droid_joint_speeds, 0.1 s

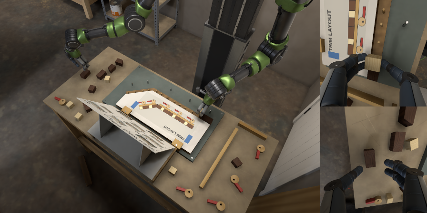R joints 47 28 54 -20 -57 -138, 453 -654 91, -3 16 -99, -14 98 16, 48, tips 0 -33 145, 12 32 146, -12 32 146. L joints -19 -22 111 17 -110 20, 294 106 90, 26 -15 -95, -97 -5 -25, 29, tips 0 23 145, 12 -23 146, -12 -22 146. Torso joints 823. Base. Camera 907 288 1094, -42 -32 -85, -59 81 -1

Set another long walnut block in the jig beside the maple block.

[0.01, 0.04, -0.08, 0.00, 0.04, 0.00, 0.62, 0.000, 0.000, 0.000, 0.000, 0.000, 0.000, 0.000, 0.000, 0.000, -0.01, 0.00, 0.00, 0.00, 0.00, 0.01, 0.89, 0.000, 0.000, 0.000, 0.000, 0.000, 0.000, 0.000, 0.000, 0.000, 0.000, 0.000, 0.000, 0.00]
